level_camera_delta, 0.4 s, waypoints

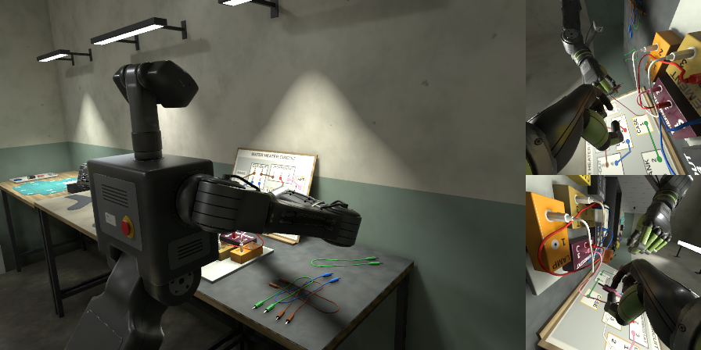R -12 416 1253, 23 56 79, -93 -11 35, 1, tips 19 34 106, 20 55 108, 7 45 63, -10 43 56, -22 42 51. L -131 395 1273, 54 49 68, -82 12 56, 12, tips 17 -28 106, 17 -66 108, 6 -43 74, -10 -40 67, -21 -39 60. Base. Camera 564, -1 21 98, 100 4 0

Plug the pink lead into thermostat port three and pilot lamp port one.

R485513482495510501499t501508496i500492495m500500500r500499500l500500500 L492498511502512498501t500500500i500500500m500500501r500500500l501500500 B500500500
